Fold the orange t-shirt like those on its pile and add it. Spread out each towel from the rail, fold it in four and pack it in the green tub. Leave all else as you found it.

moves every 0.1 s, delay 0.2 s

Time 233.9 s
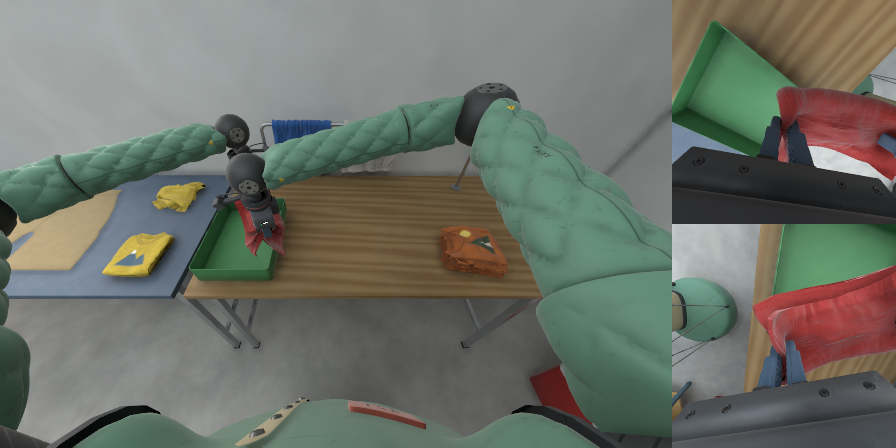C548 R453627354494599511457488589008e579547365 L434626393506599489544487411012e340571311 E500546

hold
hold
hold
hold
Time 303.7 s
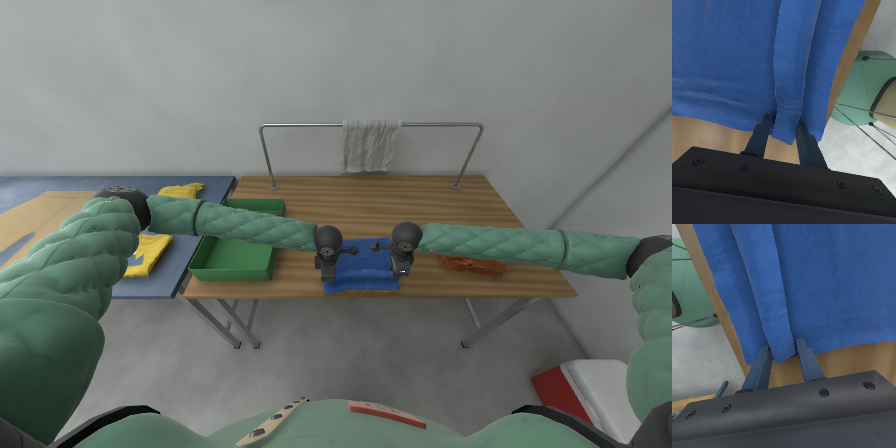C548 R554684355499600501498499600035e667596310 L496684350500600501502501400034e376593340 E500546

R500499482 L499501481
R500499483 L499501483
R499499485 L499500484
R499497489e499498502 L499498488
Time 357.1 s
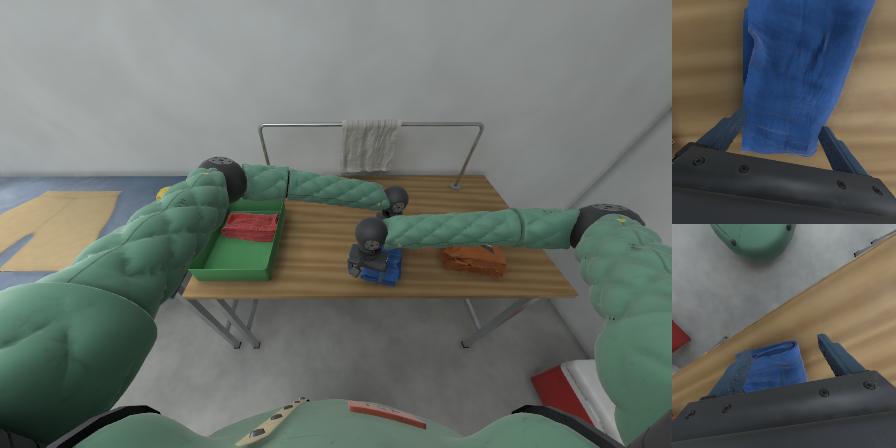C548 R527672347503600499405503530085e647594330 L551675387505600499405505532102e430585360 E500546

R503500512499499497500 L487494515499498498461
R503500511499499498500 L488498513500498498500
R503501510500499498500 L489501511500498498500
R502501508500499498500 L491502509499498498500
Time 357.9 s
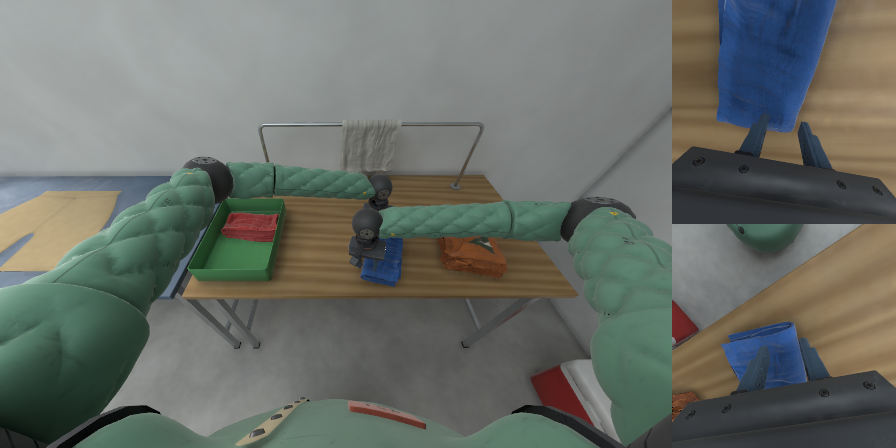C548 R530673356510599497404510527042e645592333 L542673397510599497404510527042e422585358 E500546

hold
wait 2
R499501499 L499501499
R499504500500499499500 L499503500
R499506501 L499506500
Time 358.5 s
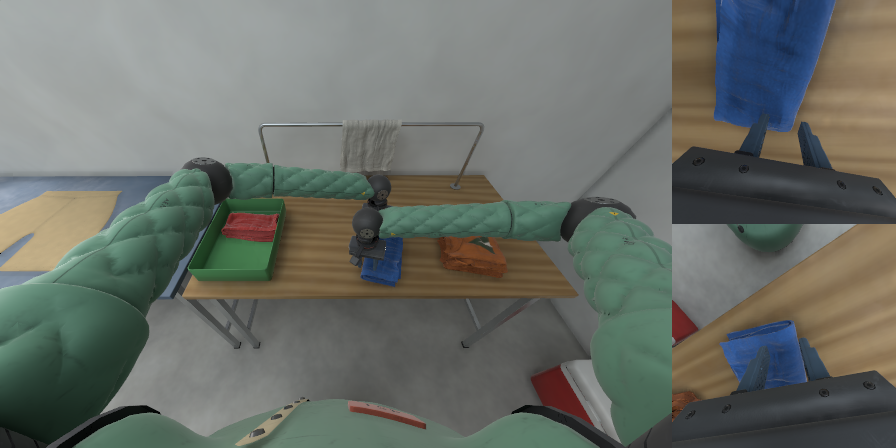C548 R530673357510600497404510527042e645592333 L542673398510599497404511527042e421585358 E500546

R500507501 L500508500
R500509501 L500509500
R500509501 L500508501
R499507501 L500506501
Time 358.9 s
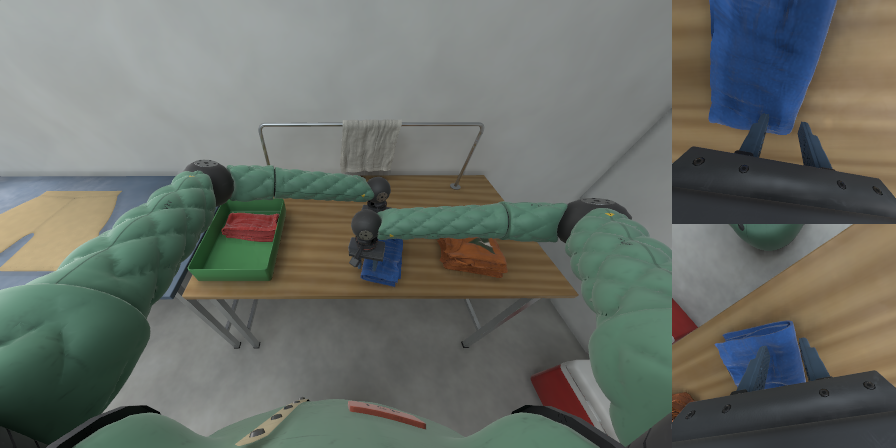C548 R530676357510599497404511526042e644593333 L542677398510599497404511527042e422587358 E500546

R499506501 L500505500
R500505500 L499504500
R500503500 L499502500
L500500499
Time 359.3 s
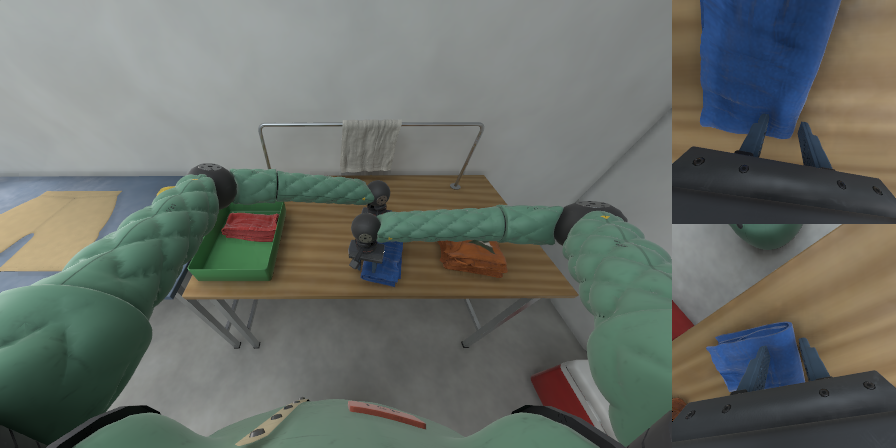C548 R530680358510599497404511526042e643595333 L542680399510599497404510527042e423589358 E500546

hold
hold
hold
R499499499 L499500499
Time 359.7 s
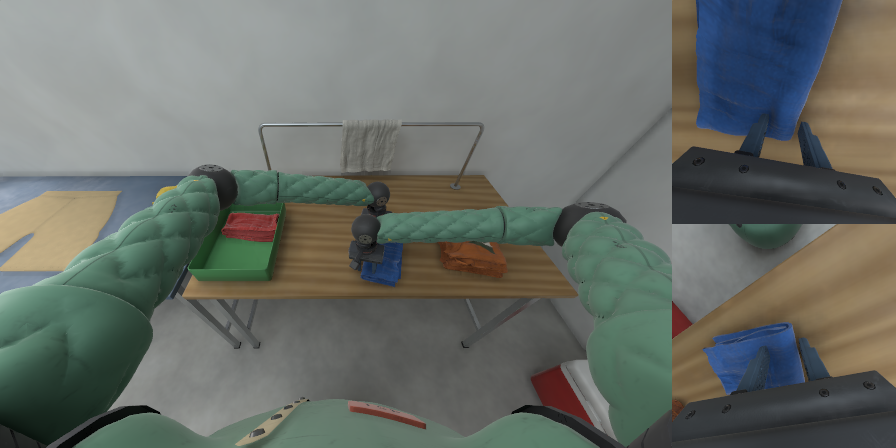C548 R530681358510599497404511526042e643596333 L542681399510599497404510527042e423589357 E500546

R499501499 L499501499
R500502499 L499502499
R500502498 L500502499
R500503498 L500502499
R499503499 L500502498
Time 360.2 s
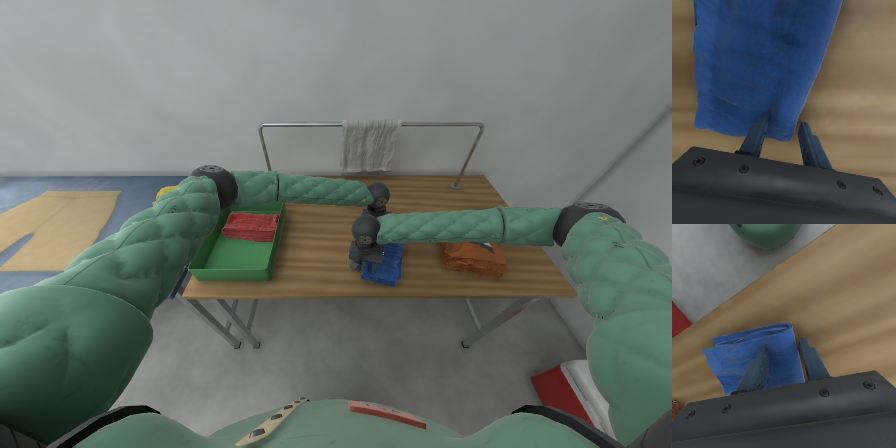C548 R530682358510599497404511526042e643596333 L542682399510599497404511527042e423590357 E500546

R499502499 L499502498
R500502499
L499501499
hold
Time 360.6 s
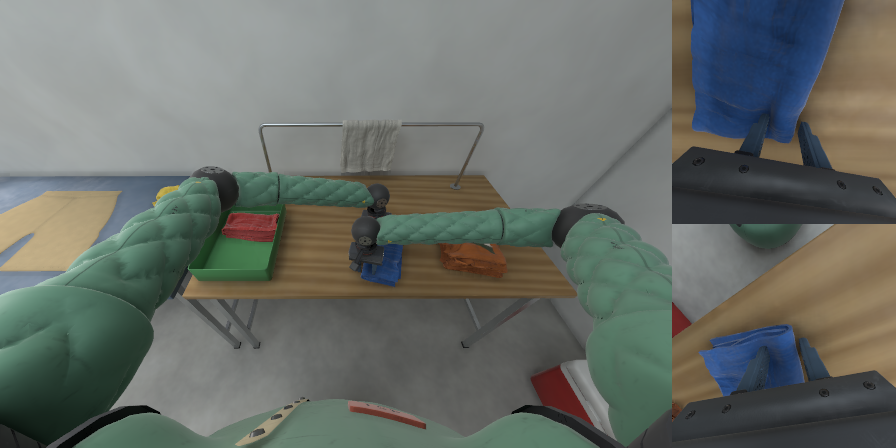C548 R530683358511599497404511526042e643596333 L543683399510599497404511527042e424591357 E500546

hold
R499501499500500500497 L500501499500500501497
R500501498
L500500498
R501500498500500500497 L500500498500500500497
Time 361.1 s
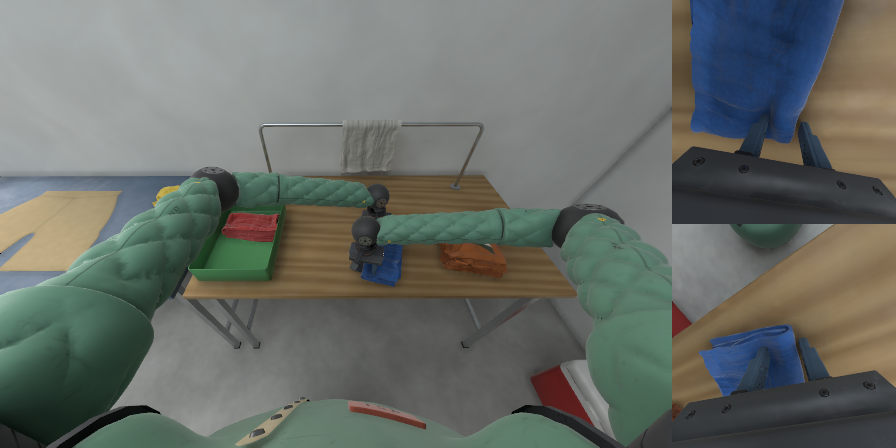C548 R531684359511599497404511526042e643597333 L543684399511599497404511527042e424591358 E500546

L501501498
R501501498500500500497 L500501498501500500497
R501502498 L501501498
R501502498500500501497 L500501498500500501497
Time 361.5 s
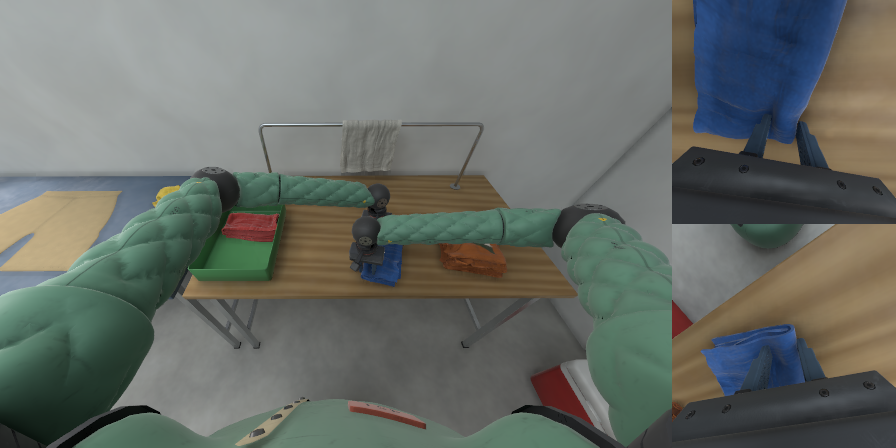C548 R531684358511599497404511526036e643596333 L543684399511599497404511527036e424591358 E500546

L501502498
R501502498500500500497 L501502498500500501497
R501502498
R501502498500500500497 L500502498500500500497
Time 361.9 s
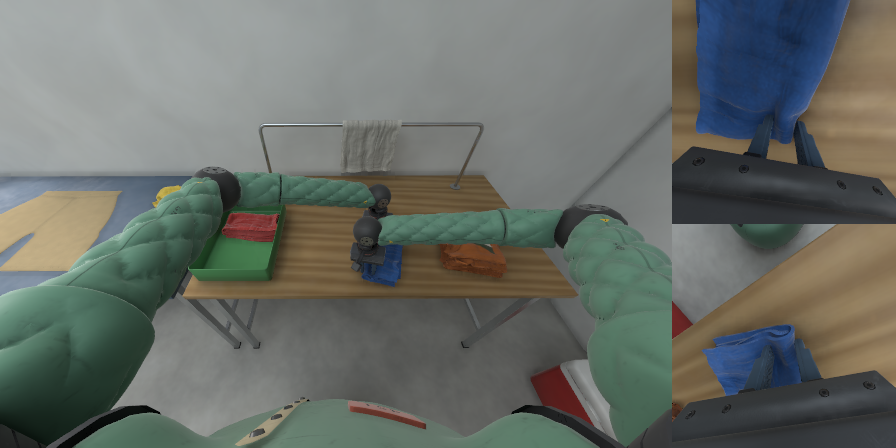C548 R532684358511599497404511526030e644596332 L544684399510599497404511527030e425591358 E500546

R502502498
R501502498500500501497 L500502498500500500497
hold
L500502499500500501497
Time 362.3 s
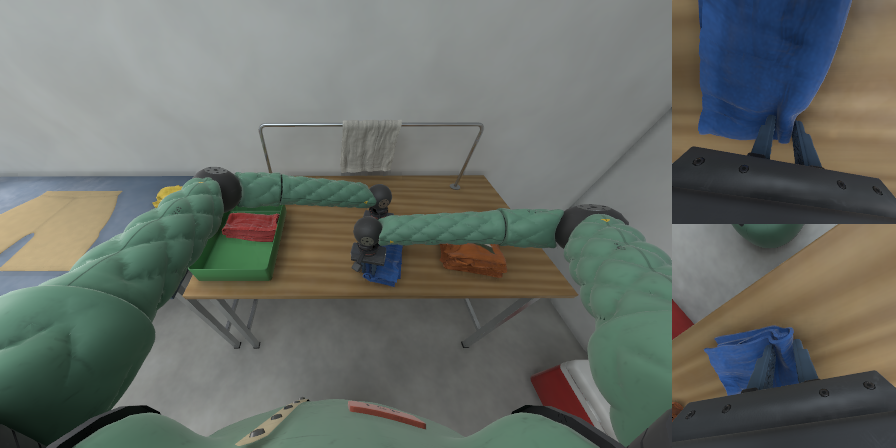C548 R532684358511599497404511526026e644596332 L545683399510599497404511527025e426591358 E500546

R500503498500500500500
L498503499500500500497
R500502498500500500497
R499502498500500500496 L498502499500500500497
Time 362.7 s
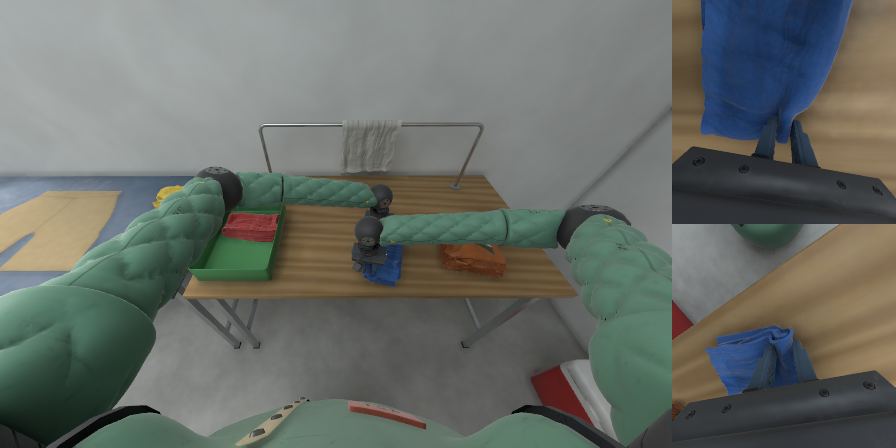C548 R533684358511599497404511526024e645596332 L545683399510599497404510527019e426591358 E500546

R499503499
hold
R499502498500500500493 L498503499500500501494
L499502499
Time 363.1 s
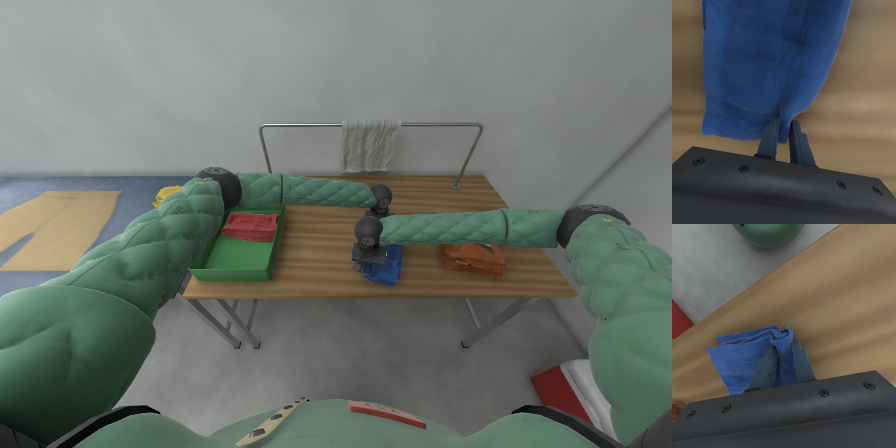C548 R533684358511599497404511526022e645596332 L545683399511599497404511527016e426591358 E500546

R500502498500500501493 L499502499500500501495
L500502498
R500502498 L500501498
hold
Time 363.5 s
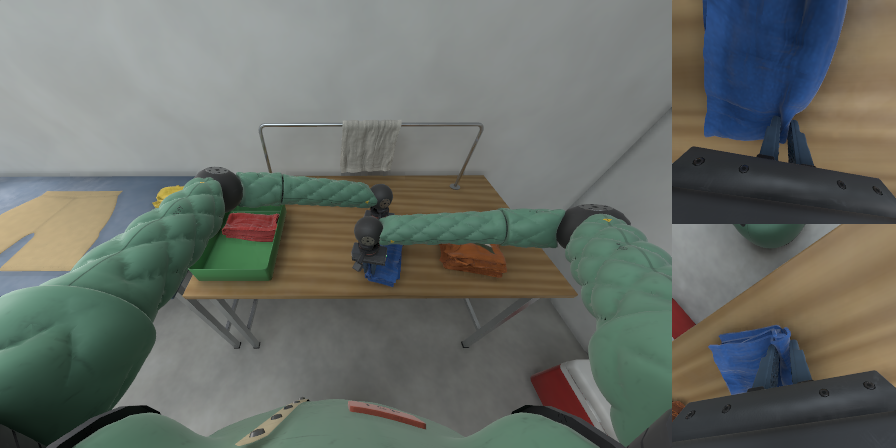C548 R533683358511599497404512526016e645596332 L545683399510599497404511527012e426591358 E500546

R499501499501500500494 L499501499501500500496
hold
hold
R499502498500500501500
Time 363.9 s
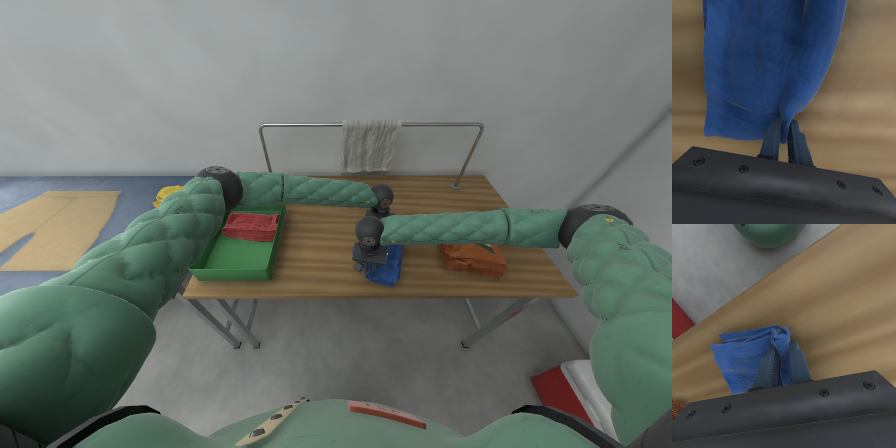C548 R533683358511599497404512526016e645596332 L546683399510599497404510527011e427591358 E500546

hold
hold
R500498498 L500498498
R501495498 L501495498
R502490498 L503489498
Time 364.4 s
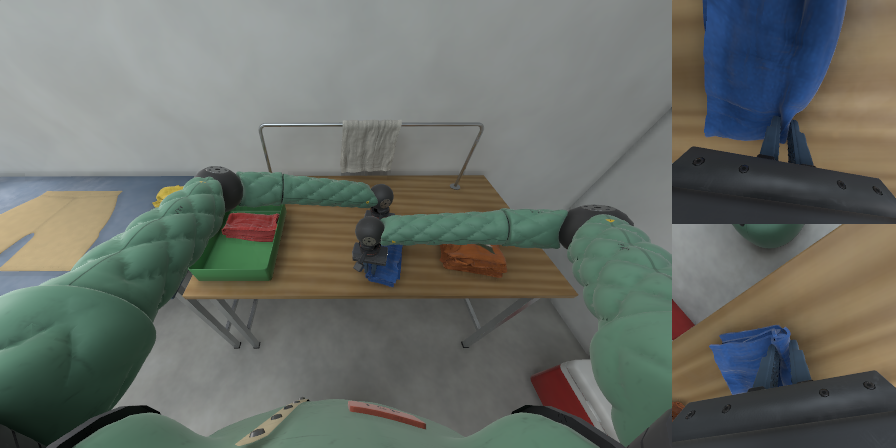C548 R533683358511599497404511526016e645596331 L546683399510599497404510527011e427591358 E500546

R503484498500500501500 L504484497500500501500
R504481497501500501504 L503481497
R504479497501500501500 L503479497
R503477497500500501500 L504476498501499501500
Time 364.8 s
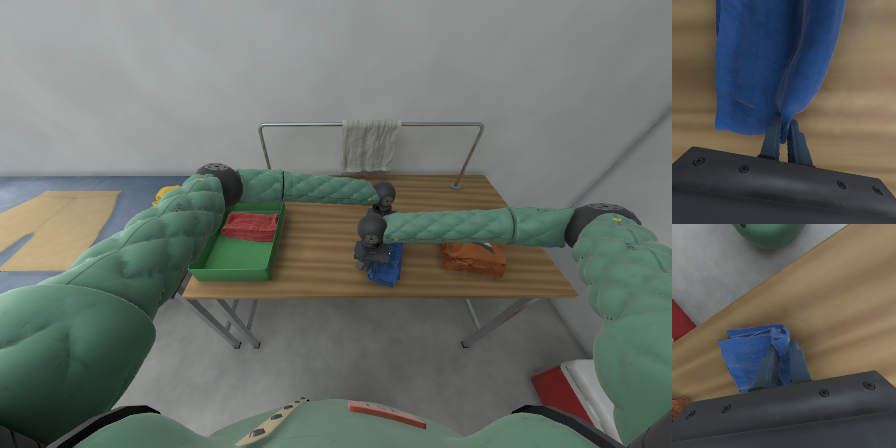C548 R534679357510599497404510526015e647594330 L547679398509600497404510527011e427588358 E500546

R504476497500500502500 L505476497501500502500
R505475498501500502500 L505474497500500503500
R505473498501500502500 L505473497500500503500
R504471498501500502500 L504471497501500503496
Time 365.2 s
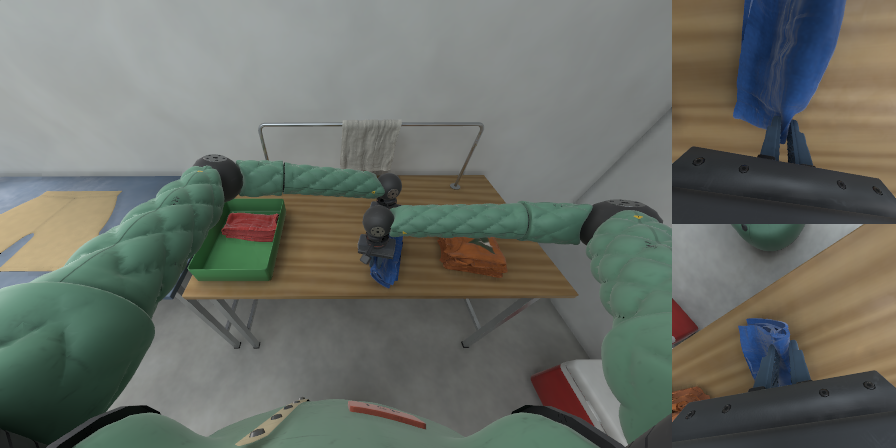C548 R537670356508600498404508526015e652589328 L549670397507600498404508527011e428583360 E500546

R502471497500499502500 L502470498501499502504
R498469499500497502500 L497469500500497502500
R495468500500495502500 L491468502500495502500
R492468500500494501500e500486505 L485467503501494501500
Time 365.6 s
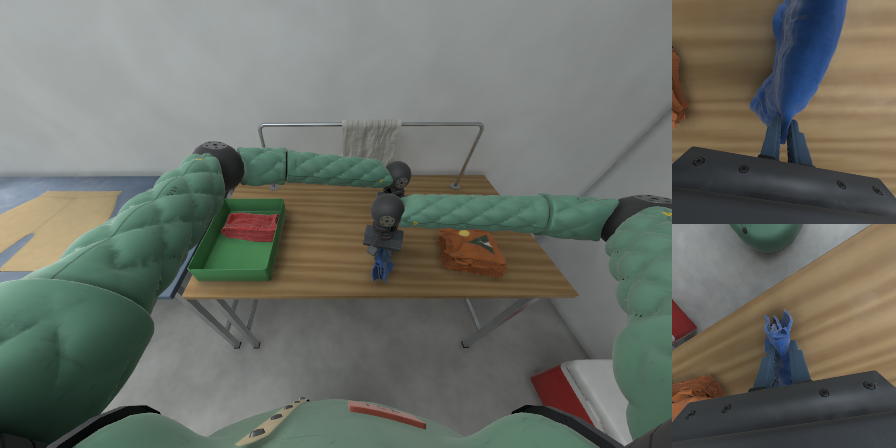C548 R538658356504600499404504526015e656584326 L551658396503600499404503527010e430575361 E500546

R490467501501494501500e497485507 L482468503501494501500
R489471500501494501500e496488507 L479470503500494502500
R489475500500494502500e494491507 L478474503500493502500
R488480501500491501500 L476480502500491501500
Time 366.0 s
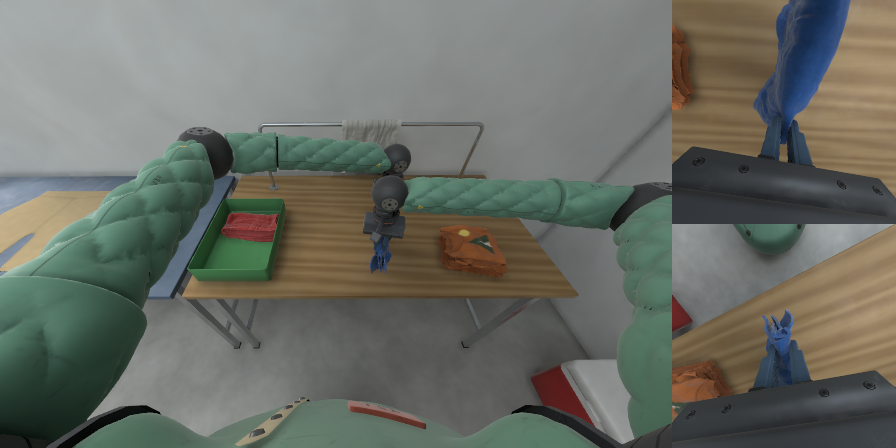C548 R536644357502600500402502518015e656577327 L546644398502600500402502519010e425567362 E500546

R487483502500488500500 L473484501500488500500
R484486502500487500500 L469486501500486500500
R483487502500487500500 L465486501500486500500
R482488502500487500500 L461487500500486500500
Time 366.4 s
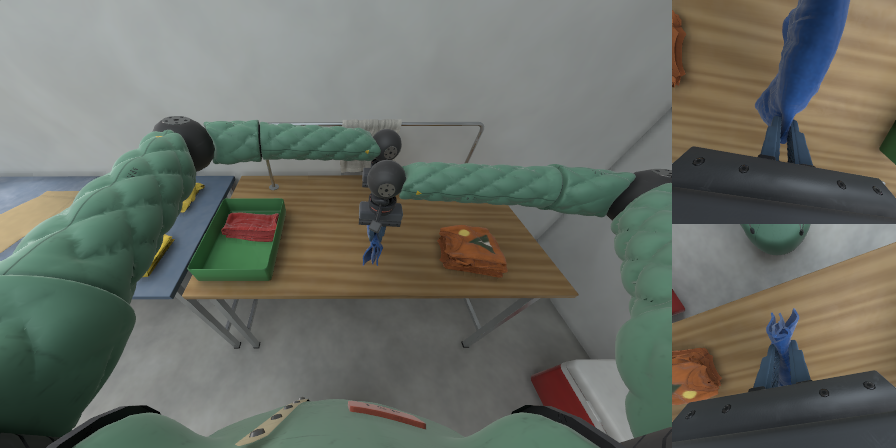C548 R531635357501600500400501505015e653573331 L535635399500600500400500505010e415562360 E500546

R481489502500487500500 L459489500500486500500
R480490502500487500500 L458490500499486500500
R479491503500486500500 L456490500499485500500
R478492504500486500504 L455491500500485500500e466497487
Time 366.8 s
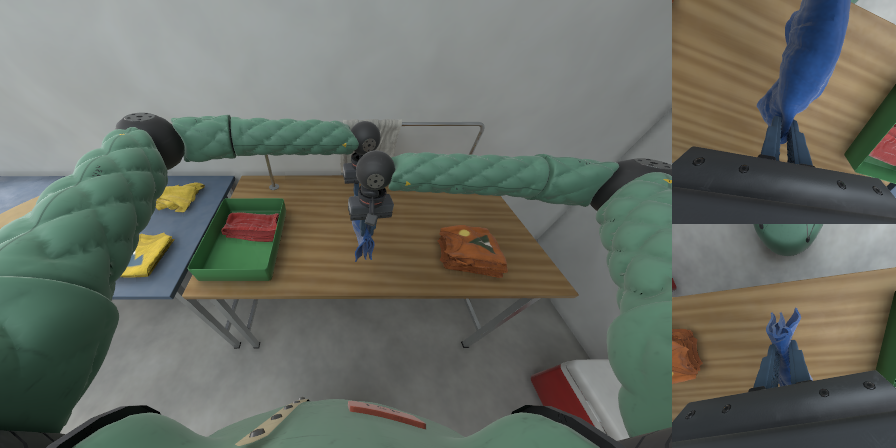C548 R524630358501600500401501485014e647570337 L519630399500600500401500484010e401559356 E500546

R478493504500487500500 L456493500500486501500e469497487
R477494504500487501500 L457494500500486501500e471498487
R477495504500487501500e478500514 L459496499500486500500
R477496505501489500500 L460496498500486500500
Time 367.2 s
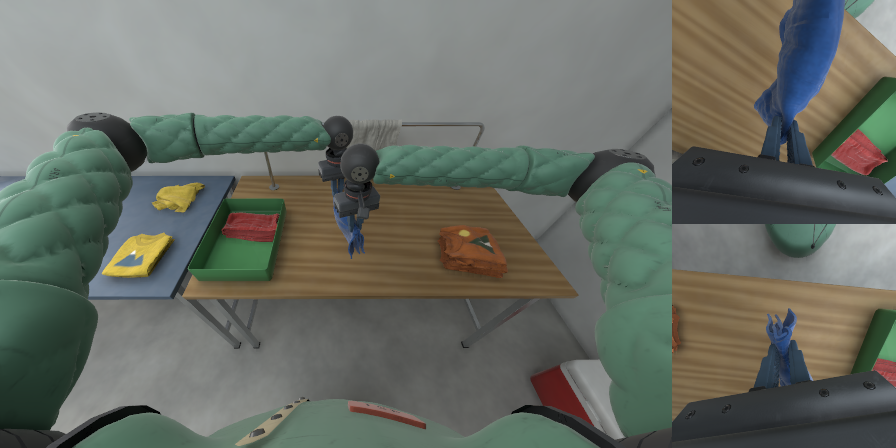C548 R515627360501600500406501465014e639569343 L500627400500600500407500463010e385557350 E500546

R476496506501490500500 L459495498500487500504
R475498506500489500500 L458498497500487500500
R474497507500490500504 L459497496500487500500
R473497508500490500500 L458497496500487500500
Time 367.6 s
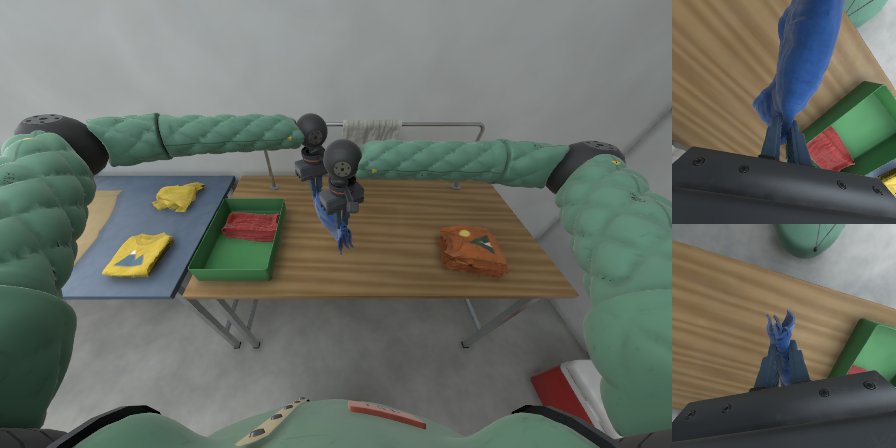C548 R505626363501600500414500449014e629568349 L482626399500600500416500445010e370555341 E500546

R473497508500490500500 L459497495500487500500
R473497509501489501500 L459497495500487501500
R473498509501489501500 L460497495500487501500
R472498509500490500500 L461497495500487500500e478500480
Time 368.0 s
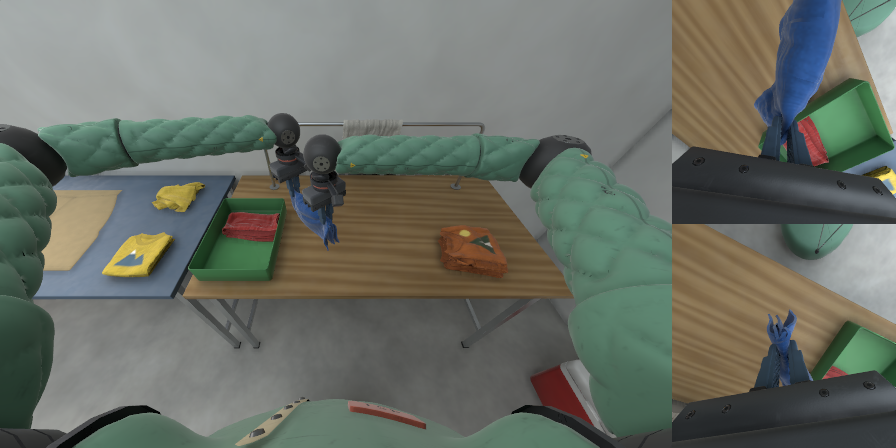C548 R493625367501600499423500436013e618567354 L464625397500600500429501430010e357555331 E500546

R472498510500490500500 L462497495500487500500e479499480
R473498510500490501500 L462497495500487500500e481501480
R474498509500490501500 L463498494500487501500
R474497509501489500500 L464498494500487501500
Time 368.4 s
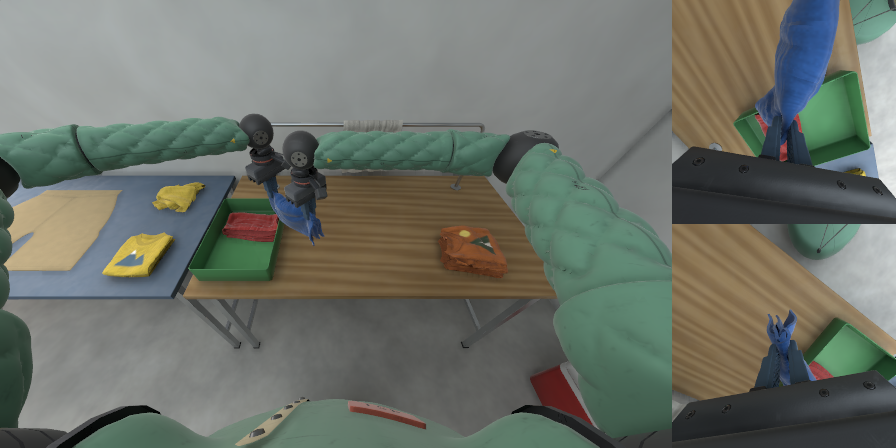C548 R481625371501600500434500425013e606567359 L446625395500600500443500418010e345555320 E500546

R473498508501490500500 L466498495500487500500
R474499508500491500500 L467498495500488500500
R475499508500491500500 L468498495500488500500
R475500508501493501500 L469499495500489500500
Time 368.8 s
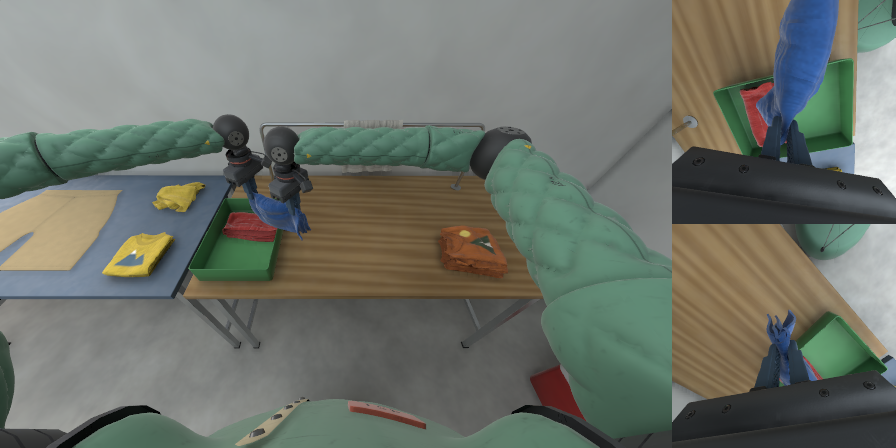C548 R469625376501600500446500416013e594567362 L430625393500600500460500408010e337555309 E500546

R475501507501494501500 L470500494500490501500e489500485
R476502507500495500500 L471502494500491501500
R476503507500495500500 L472503495500491500500
R476504507501495500500 L473504495500490500500
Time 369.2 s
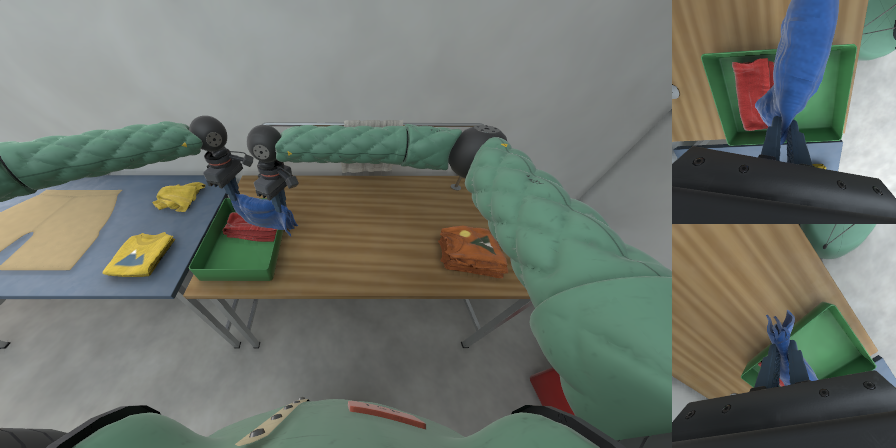C548 R457626379500600500456500410013e583567364 L417625391500600500475500403010e330555299 E500546

R476505508501495500500 L473504494500490500500
R476505507500495501500 L474505494500491500500
R477506506500494501500 L477506494500491500500
R480506506501495500500 L480505494500491501500
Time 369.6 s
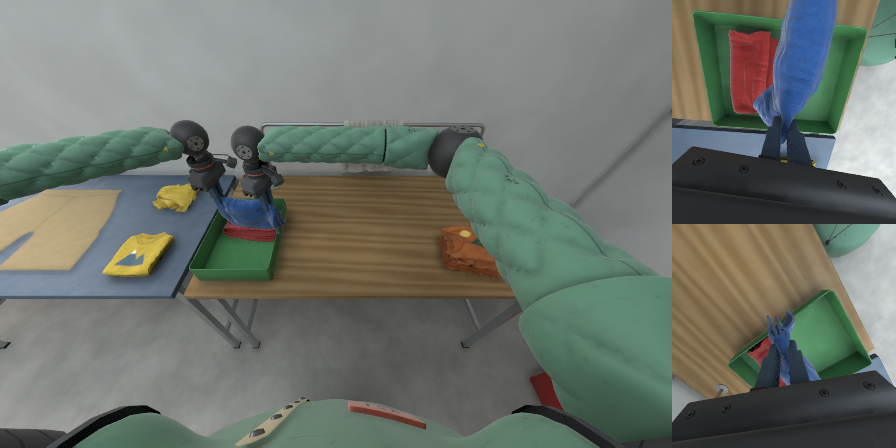C548 R446628383501600500462500407013e571568365 L404628389500600500489500401010e325556290 E500546

R482505505501496500504 L483504495500492501500
R487502503500497501500 L487503496500494500500
R492501502500498501500 L492501497500496500500
R496500501 L497499498
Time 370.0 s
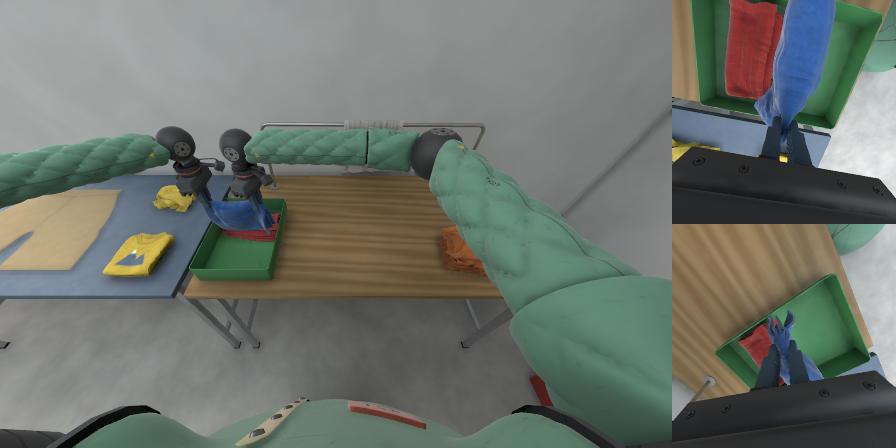C548 R437631386501600500469500405013e562569365 L395631387500600500501500400010e323558284 E500546

R499499499501499500500 Le502499505
hold
R502498499500499500500
R501498499
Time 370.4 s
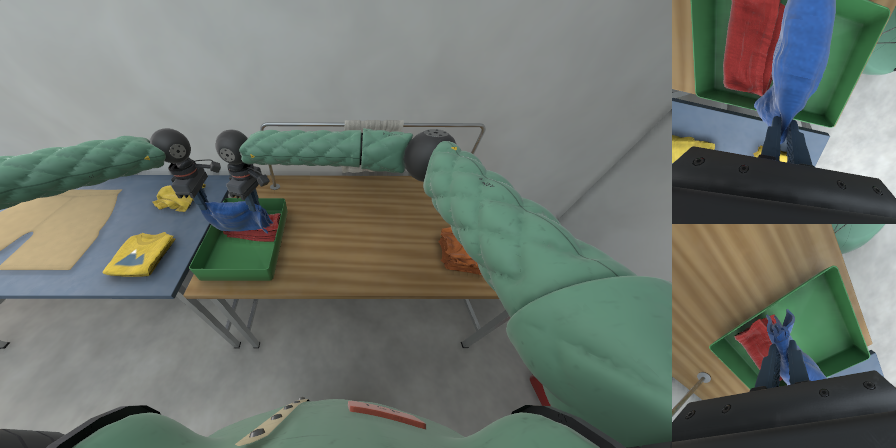C548 R434632387500600500470500405013e559570365 L392632386500600500504500400010e322557282 E500546

hold
hold
hold
hold
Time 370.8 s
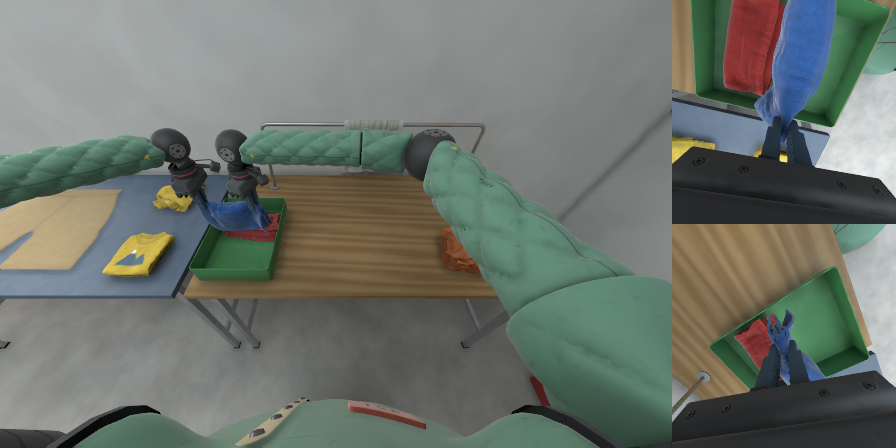C548 R434632387500600500471500404013e559569365 L392631386500600500504500400010e322557282 E500546

hold
R502498499 L502498498
R503497499 L503498498
R503497499 L503498498
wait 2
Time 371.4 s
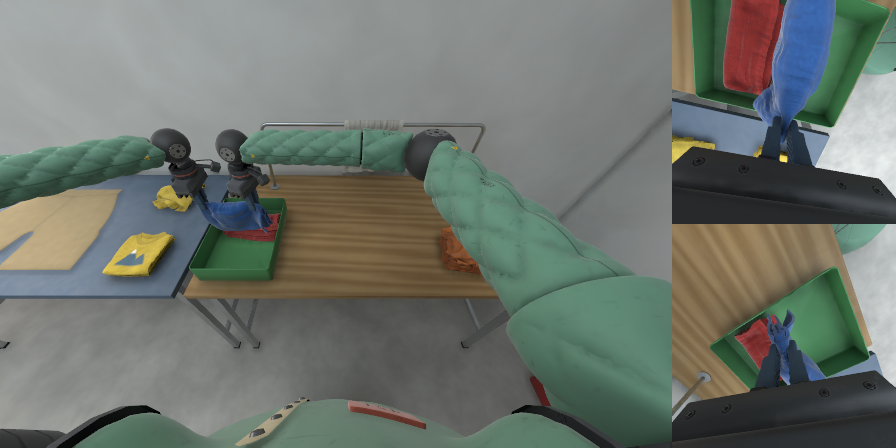C548 R434632387500600500471500404013e559569365 L392631386500600500504500400010e322557282 E500546

hold
hold
hold
hold
hold
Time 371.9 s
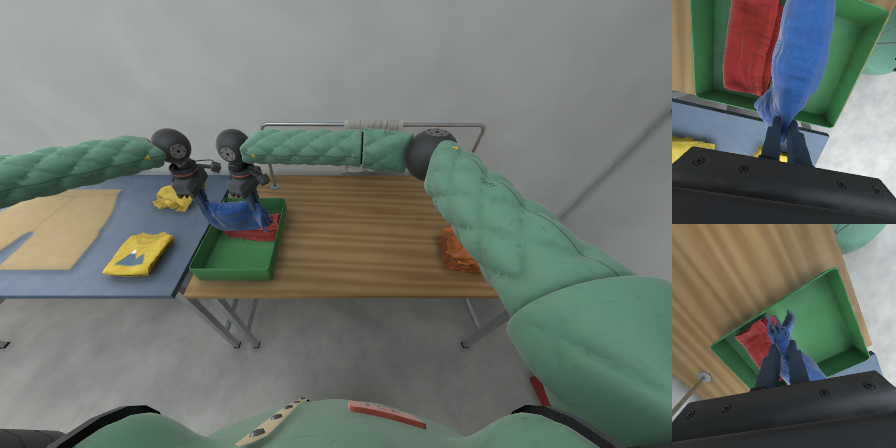C548 R435632387500600500471500404013e560569365 L393631386500600500504500400010e322557283 E500546

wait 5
R500501505500501500500 L500501506
R499504512500502500500 L498505513
R498509519500503500500 L497509518500499500500
R498512521501504500500 L497511520
R498513519501504500500 L497513518501499500500
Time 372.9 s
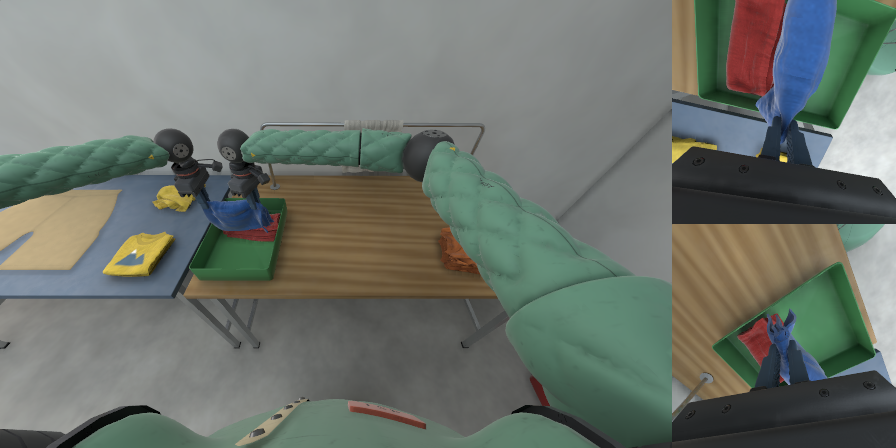C548 R434634391501600499468500405013e558570365 L392633390500600500504500400010e323558285 E500546

R499514515501504501500 L498515514
R500516511500504501500 L499516511
R501518508500504500500 L501518509e510508517
R501519506501504500500 L502519507e509507515
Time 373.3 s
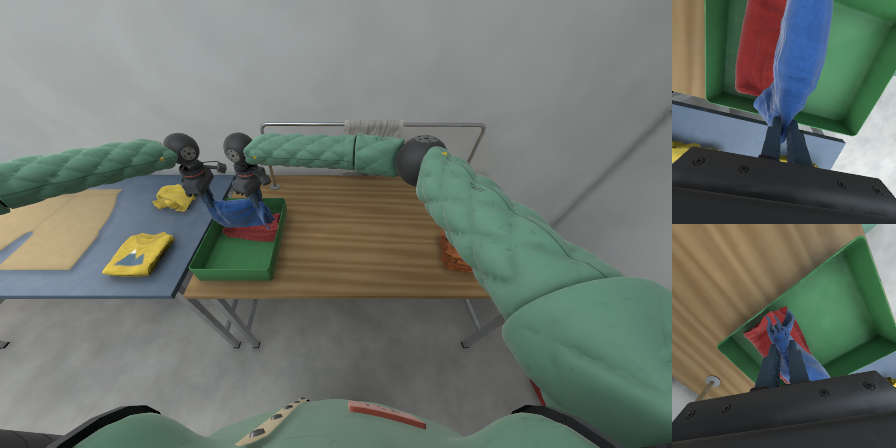C548 R433641399500600500462500407013e555573364 L390641398500600500505500400010e326560290 E500546

R501519505501504500500 L501519505e508508513
R502517501 L500517500
R502514497 L501513497
R501511492 L502511492
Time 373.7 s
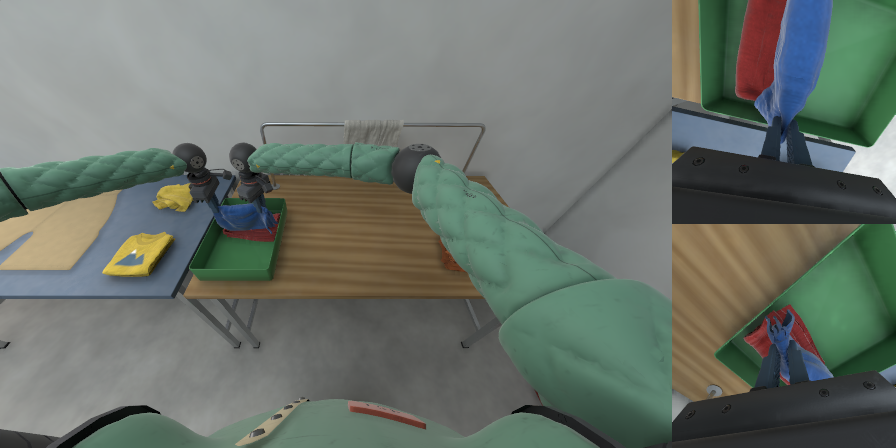C548 R432650402501600500458500409013e553577363 L390650401500600500505500400010e328562294 E500546

R501510488500499500500 L502510488
R501508486500497500500 L501508486
R501508485500496500500 L500507485
R501506482500496500500 L501506482
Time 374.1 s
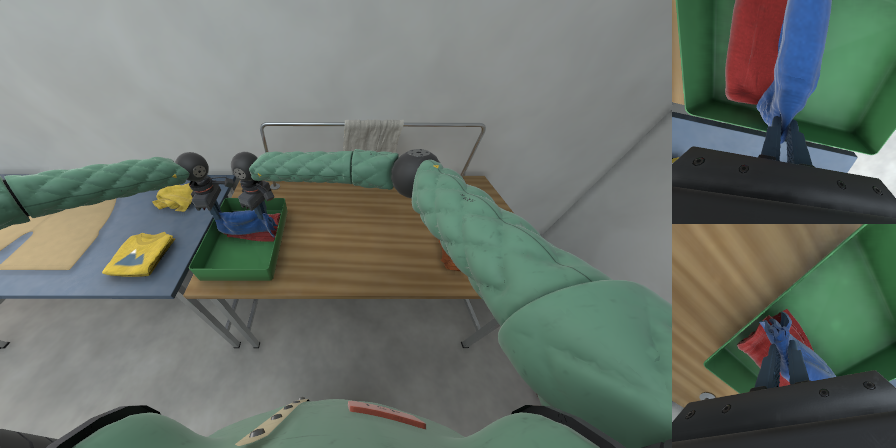C548 R433655399501600500458500409013e553581362 L390655398500600500505500400010e327564293 E500546

R502506480500496500500 L502506479
R502506478500496500500 L501506479
R501507478500496500500 L501506479
R500507479501496500500 L502507479501499500500
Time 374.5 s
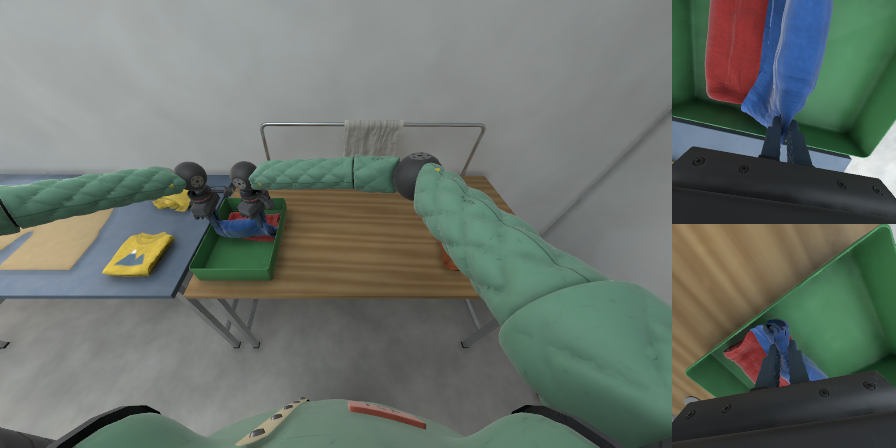C548 R433659391501600500465500406013e555583362 L391659390500600501505501400010e325565288 E500546

R501507479501497501500 L501508479
R501508480501497501500 L500509479501500500500e497503493
R501510480501496500500 L501510479e498502495
R502511480501496499500 L502510480501499500500
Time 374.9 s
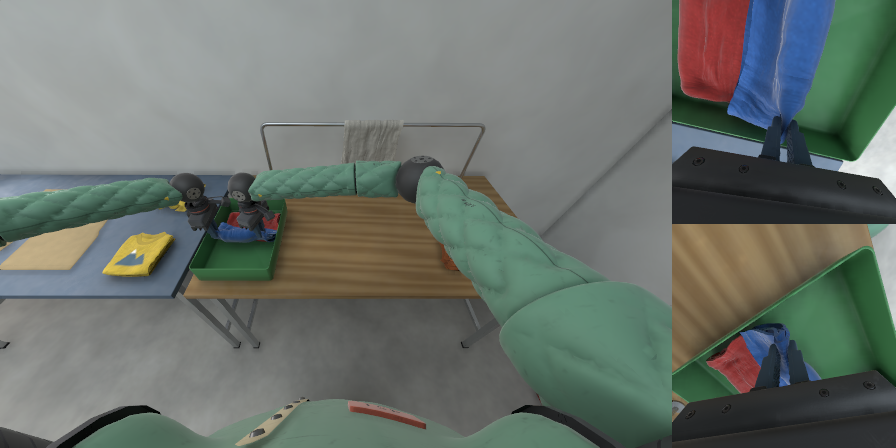C548 R433663382500600501469501405013e557585362 L391663381500600502505502400010e322566283 E500546

R502511481501497500500 L501511481501499500500
R501511481501497500500 L501511482
R501511482501496500500 L501511483501500500500
R501510484501496500500 L501510484
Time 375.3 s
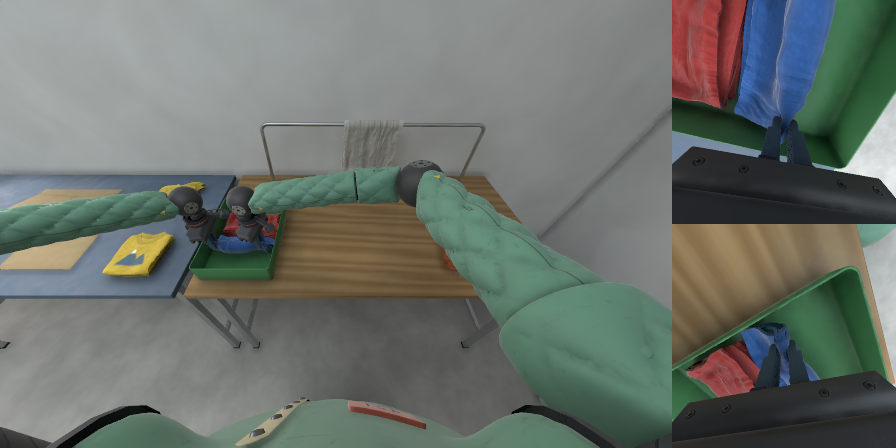C548 R434668374500600503474503404012e557587362 L391669373500600503505503400010e320567278 E500546

R501510484501497500500 L501510484502499500500
R501510486501497500500 L502509485
R501509487501496500500 L501509486501500500500
R501508488501497500500 L501508489
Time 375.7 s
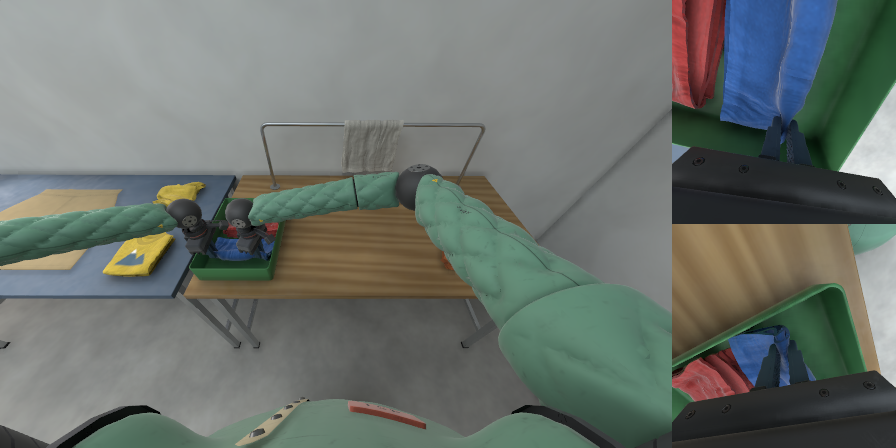C548 R434674367500600504478504403012e557590361 L391674367500600505505505400010e319568274 E500546

R502507489500497500500e497512496 L502507490
R502506491e496512496 L502505491
R502504494500498500500e496506498 L502504493
R502502495 L502502495
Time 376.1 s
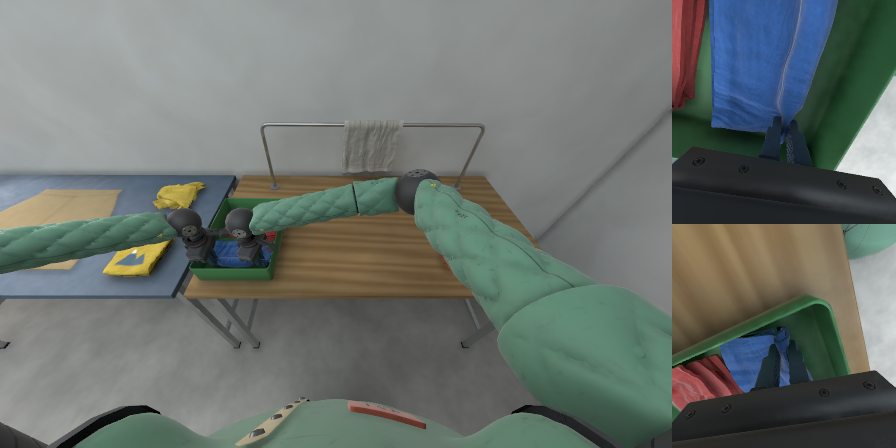C548 R434678363500600505482505402012e557593361 L392678363500600505505505400010e318569271 E500546

R502501496 L501501497
R501500498500499500500 L501499498
hold
hold
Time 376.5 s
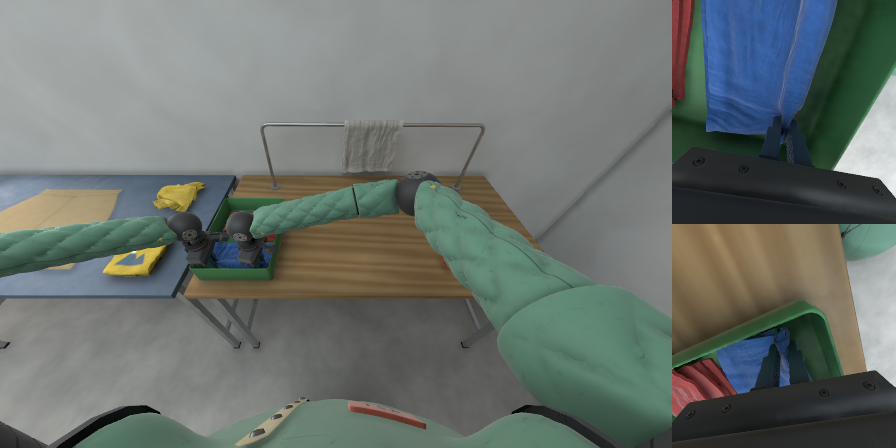C548 R434679361500600505483505402012e557594360 L392679361500600505505505400010e318570271 E500546

hold
R501500499500500500516 L501500499500500500518
R501501499 L501501499
hold
R501498499
